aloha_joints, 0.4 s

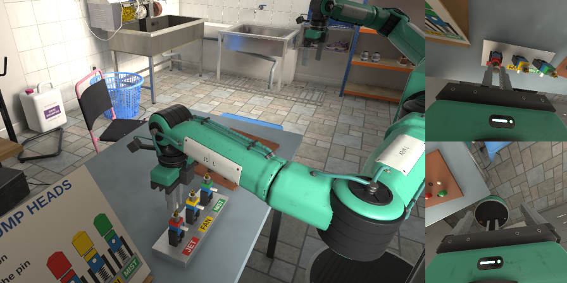R joints 112 39 -90 101 -70 100 -116, 549 -171 317, 0 0 -100, 0 -100 0, 110. L joints 87 92 -82 90 90 -94 15, 452 681 151, 1 0 -100, 28 -96 1, 15. Torso joints 552. Camera 30 1045 642, 56 -66 -50, -75 -66 3
[1.512, 1.597, -1.439, 1.571, 1.576, -1.636, 0.255, 0.14, 1.960, 0.689, -1.571, 1.769, -1.225, 1.750, -2.030, 1.00, 0.552]

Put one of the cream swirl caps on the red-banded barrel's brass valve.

[1.495, 1.605, -1.449, 1.577, 1.577, -1.608, 0.254, 0.11, 1.960, 0.689, -1.571, 1.768, -1.225, 1.750, -2.030, 1.00, 0.552]
